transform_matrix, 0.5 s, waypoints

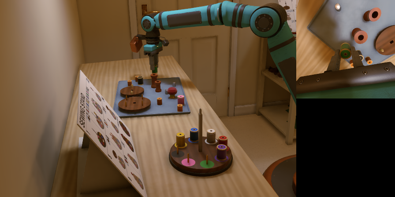R 434 -756 99, 0 0 -100, 87 50 0, 29. Camera 1229 633 601, -44 -81 -39, -87 50 -6
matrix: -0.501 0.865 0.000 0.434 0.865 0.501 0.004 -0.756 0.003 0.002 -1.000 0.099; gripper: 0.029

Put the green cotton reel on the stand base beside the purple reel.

matrix: -0.501 0.865 -0.001 0.414 0.865 0.501 0.005 -0.570 0.005 0.002 -1.000 0.178; gripper: 0.023
